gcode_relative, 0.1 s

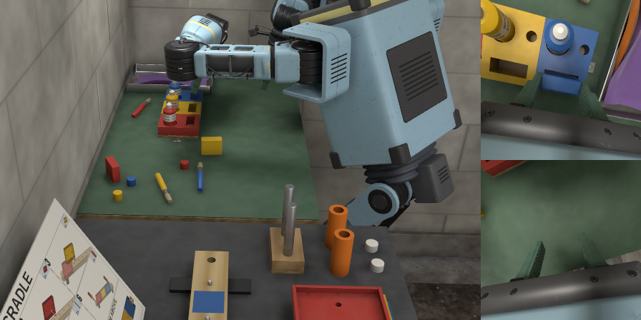R 293 143 141, 21 15 -97, 57 -82 0, 54. L 531 215 72, 21 20 -96, 69 -73 0, 57. Base. Camera -846 1510 898, 58 -64 -50, -73 -68 3

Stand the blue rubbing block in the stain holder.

T2 G91 G1 X-0.1 Y-0.1 Z-2.8 A0.0 B0.0 C0.0 S51.2
